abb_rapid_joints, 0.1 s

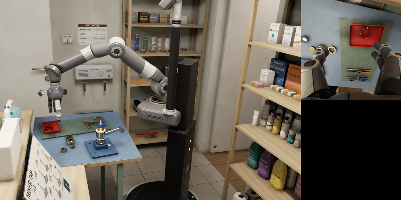R joints -48 45 -24 76 -1 73 43, 609 363 141, 1 1 -100, 75 -67 0, 131, tips 0 -79 176, 30 75 178, 0 75 178, -30 125 157. Torso joints 774. Base. Camera -562 1661 834, 37 -87 -33, -91 -40 5
MoveAbsJ [-48.0,45.3,-23.7,76.0,-1.3,73.1,43.2], vmax, fine, tool0;
g_MoveTo 131.1;
Set_thumb [0.0,-79.3,176.3];
Set_index [30.3,74.7,178.3];
Set_middle [0.0,75.1,178.4];
Set_ring [-30.3,124.8,156.8];
Set_torso [773.8];
Set_base [0.0,0.0,0.0];

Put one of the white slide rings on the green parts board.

MoveAbsJ [-52.9,38.8,-24.6,84.4,-2.3,71.4,46.5], vmax, fine, tool0;
g_MoveTo 114.7;
Set_thumb [0.0,-71.8,176.3];
Set_index [30.3,63.6,178.3];
Set_middle [0.0,63.5,178.4];
Set_ring [-30.3,124.3,157.2];
Set_base [-0.1,0.0,0.0];
